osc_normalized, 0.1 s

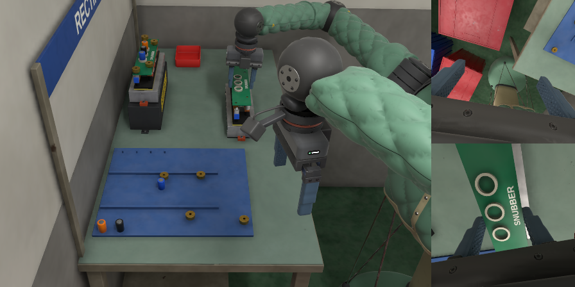R 494 -515 132, 6 -1 -100, -97 21 -6, 57. L 606 208 368, 0 0 -100, 0 -100 0, 110. Base. Camera 853 728 876, -17 -77 -61, -98 21 2

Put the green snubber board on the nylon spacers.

[-0.002, -0.004, -0.002, -0.006, 0.001, 0.004, 0.14, 0.003, 0.001, -0.001, 0.000, 0.000, 0.000, -1.00, 0.000, 0.000, 0.000]
